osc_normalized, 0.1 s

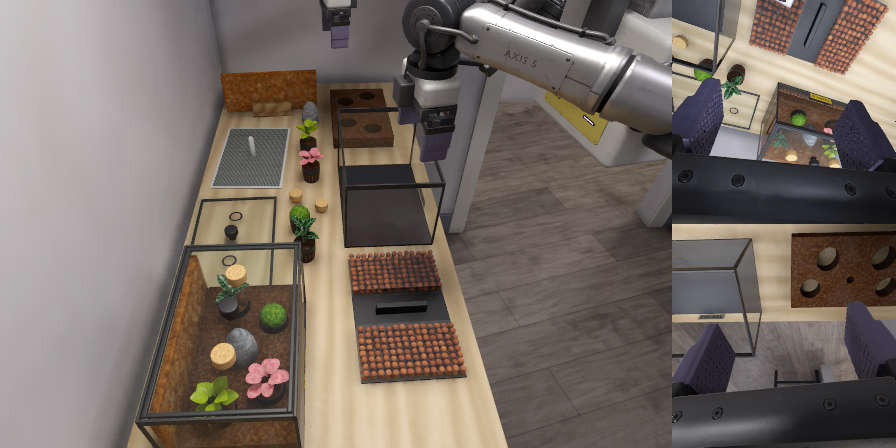R 580 -263 333, 0 0 -100, 0 -100 0, 94. L 545 217 359, 0 0 -100, 0 100 0, 94. Base. Camera 796 767 739, -15 -70 -70, -98 21 0

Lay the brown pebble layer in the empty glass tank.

[0.000, 0.000, 0.000, 0.000, 0.000, 0.000, -1.00, 0.000, 0.000, 0.000, 0.000, 0.000, 0.000, -1.00, 0.040, -0.014, 0.089]
